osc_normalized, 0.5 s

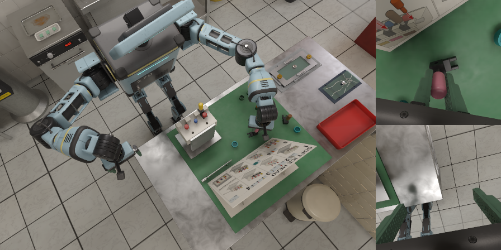R 482 -329 279, 0 0 -100, 0 -100 0, 110. L 643 275 62, -1 1 -100, -71 -71 0, 20. Base. Camera 827 -195 1180, -34 16 -93, 56 82 -6

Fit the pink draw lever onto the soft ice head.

[0.000, 0.000, 0.000, 0.000, 0.000, 0.000, -1.00, -0.109, -0.296, 0.543, 0.001, -0.009, 0.347, 1.00, 0.000, 0.000, 0.000]
